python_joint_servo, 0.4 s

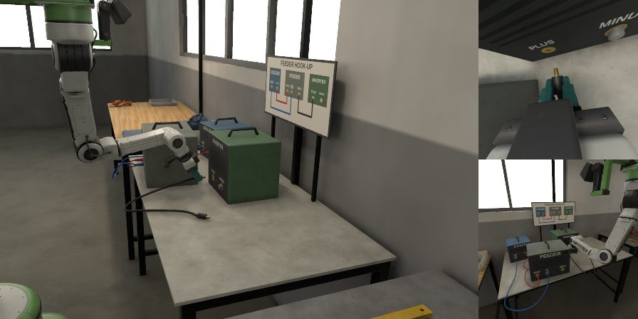R joints -99 19 87 98 -12 -68 10, 793 174 71, 49 20 -85, 2 -97 -22, 20. Torso joints 602. Base. Camera 390 -1392 655, 34 89 -29, 94 -35 3
arm.servo_j([-1.728, 0.337, 1.524, 1.718, -0.202, -1.181, 0.171])
arm.gripper.move(0.020)
torso.move(0.602)
base.move(0.000, 0.000, 0.000)

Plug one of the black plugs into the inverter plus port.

arm.servo_j([-1.523, 0.372, 1.357, 1.601, -0.201, -1.123, 0.151])
arm.gripper.move(0.000)
